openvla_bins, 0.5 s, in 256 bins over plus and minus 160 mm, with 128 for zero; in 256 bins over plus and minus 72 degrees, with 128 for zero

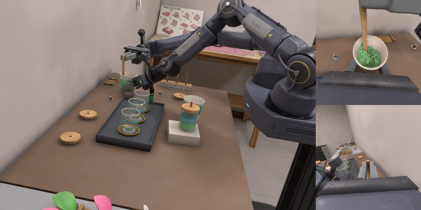R -138 -199 1211, -46 33 -83, -89 -24 39, 9. L -134 -78 1259, -81 33 49, 39 -31 86, 52. Base. Camera 462, 12 -91 -39

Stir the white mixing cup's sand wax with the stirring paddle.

162 132 130 128 124 138 0 128 128 128 128 128 128 114 128 128 128
